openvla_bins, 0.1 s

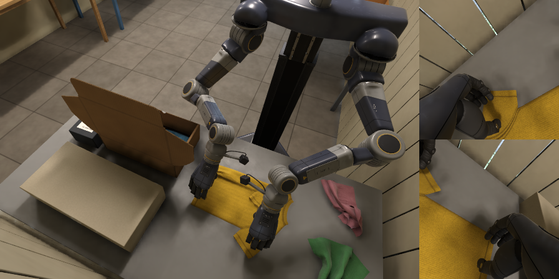R -10 189 868, -3 59 81, -50 69 -52, 37, tips 15 21 124, 21 73 126, 4 73 125, -13 73 122, -28 75 109. L 147 315 784, -3 58 81, 40 -74 54, 37, tips 15 -21 125, 21 -73 125, 4 -73 125, -12 -73 122, -27 -75 109. Base. Camera 1642, 4 -59 -81

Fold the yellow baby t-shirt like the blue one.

126 133 128 128 128 128 99 128 128 128 128 128 128 128 128 128 128 128 128 128 128 128 126 133 127 128 128 128 99 128 128 128 128 128 128 128 128 128 128 128 128 128 128 128 128 128 128
